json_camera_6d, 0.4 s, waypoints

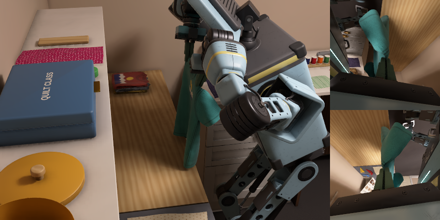R 91 -201 1518, -9 99 7, 97 7 24, 2. L 118 -95 1339, -22 55 81, -97 -5 -23, 2. Base. Camera 990, -1 -86 -52
{"right": {"position": [0.091, -0.201, 1.518], "rotation": [-0.232, -0.090, 0.969, 0.969, 0.068, 0.238], "gripper": 0.002}, "left": {"position": [0.118, -0.095, 1.339], "rotation": [0.079, 0.836, -0.543, -0.973, -0.055, -0.226], "gripper": 0.002}, "base": [0.000, 0.000, 0.000]}

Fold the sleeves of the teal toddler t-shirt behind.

{"right": {"position": [0.091, -0.201, 1.518], "rotation": [-0.231, -0.090, 0.969, 0.969, 0.069, 0.237], "gripper": 0.002}, "left": {"position": [0.118, -0.095, 1.339], "rotation": [0.081, 0.836, -0.543, -0.972, -0.054, -0.227], "gripper": 0.000}, "base": [0.000, 0.000, 0.000]}
